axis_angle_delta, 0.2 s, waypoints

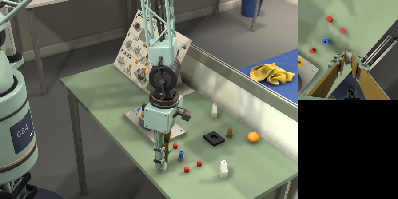R 638 34 803, 0 0 -100, -16 -99 0, 19. Base. Camera 865 -923 1693, -23 80 -55, 96 28 1

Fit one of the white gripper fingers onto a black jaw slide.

position: 0.0 0.1 1.4; rotation: 0.00 0.00 1.00 0.7; gripper: 0.9
base: 0.0 0.0 0.0
